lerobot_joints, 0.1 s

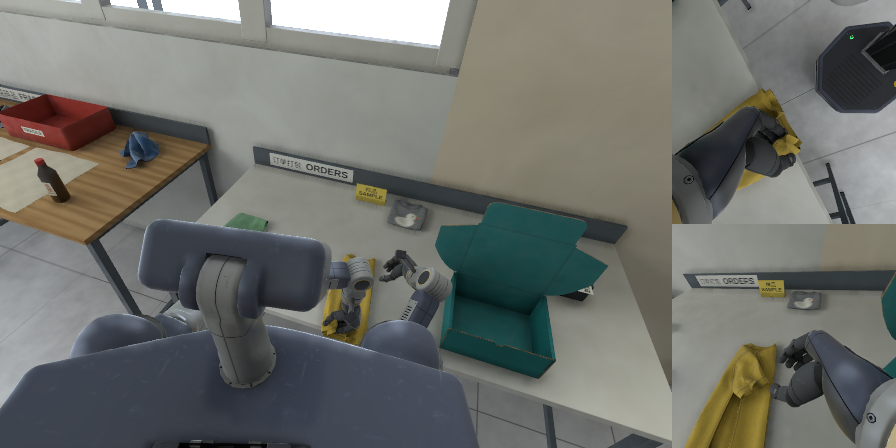R joints 9 21 24 102 29 -84 11, 533 -280 102, 27 58 -77, 91 -41 0, 34, tips 15 22 125, 21 71 126, 4 71 125, -12 72 122, -27 74 109. L joints -22 74 -88 57 74 -90 -19, 388 -112 26, 10 69 -71, 11 70 70, 15, tips 16 -32 125, 21 -63 127, 4 -60 124, -13 -66 122, -28 -66 110. Torso joints 547. Base. Camera -176 -97 923, 75 -2 -66, 0 -100 4
{"right_j1.pos": 8.6, "right_j2.pos": 20.7, "right_j3.pos": 23.9, "right_j4.pos": 102.3, "right_j5.pos": 29.5, "right_j6.pos": -83.8, "right_j7.pos": 11.2, "right_grip.pos": 36, "right_thumb_x.pos": 14.9, "right_thumb_y.pos": 21.8, "right_thumb_z.pos": 124.6, "right_index_x.pos": 20.8, "right_index_y.pos": 71.3, "right_index_z.pos": 125.6, "right_middle_x.pos": 3.8, "right_middle_y.pos": 71.2, "right_middle_z.pos": 125.3, "right_ring_x.pos": -12.4, "right_ring_y.pos": 72.1, "right_ring_z.pos": 121.8, "right_little_x.pos": -27.4, "right_little_y.pos": 73.8, "right_little_z.pos": 109.1, "left_j1.pos": -22.0, "left_j2.pos": 74.4, "left_j3.pos": -88.3, "left_j4.pos": 56.6, "left_j5.pos": 73.5, "left_j6.pos": -90.1, "left_j7.pos": -19.2, "left_grip.pos": 15, "left_thumb_x.pos": 15.6, "left_thumb_y.pos": -31.9, "left_thumb_z.pos": 124.8, "left_index_x.pos": 20.9, "left_index_y.pos": -63.4, "left_index_z.pos": 126.7, "left_middle_x.pos": 4.0, "left_middle_y.pos": -60.0, "left_middle_z.pos": 124.3, "left_ring_x.pos": -13.0, "left_ring_y.pos": -65.9, "left_ring_z.pos": 121.9, "left_little_x.pos": -28.5, "left_little_y.pos": -66.5, "left_little_z.pos": 109.7, "t1.pos": 546.9, "forward.pos": 0.0, "left.pos": 0.0, "turn_left.pos": 0.0}

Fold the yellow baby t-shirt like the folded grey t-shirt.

{"right_j1.pos": 8.6, "right_j2.pos": 20.8, "right_j3.pos": 23.9, "right_j4.pos": 102.2, "right_j5.pos": 29.4, "right_j6.pos": -83.9, "right_j7.pos": 11.2, "right_grip.pos": 36, "right_thumb_x.pos": 14.9, "right_thumb_y.pos": 22.1, "right_thumb_z.pos": 124.6, "right_index_x.pos": 20.8, "right_index_y.pos": 71.0, "right_index_z.pos": 125.7, "right_middle_x.pos": 3.9, "right_middle_y.pos": 70.9, "right_middle_z.pos": 125.5, "right_ring_x.pos": -12.4, "right_ring_y.pos": 72.2, "right_ring_z.pos": 121.8, "right_little_x.pos": -27.4, "right_little_y.pos": 73.7, "right_little_z.pos": 109.1, "left_j1.pos": -17.3, "left_j2.pos": 73.7, "left_j3.pos": -87.6, "left_j4.pos": 61.9, "left_j5.pos": 74.1, "left_j6.pos": -85.5, "left_j7.pos": -18.5, "left_grip.pos": 36, "left_thumb_x.pos": 14.5, "left_thumb_y.pos": -22.8, "left_thumb_z.pos": 124.2, "left_index_x.pos": 21.2, "left_index_y.pos": -71.0, "left_index_z.pos": 125.9, "left_middle_x.pos": 4.0, "left_middle_y.pos": -77.0, "left_middle_z.pos": 124.3, "left_ring_x.pos": -12.0, "left_ring_y.pos": -72.0, "left_ring_z.pos": 121.9, "left_little_x.pos": -27.5, "left_little_y.pos": -72.5, "left_little_z.pos": 108.7, "t1.pos": 546.1, "forward.pos": 0.0, "left.pos": 0.0, "turn_left.pos": 0.0}
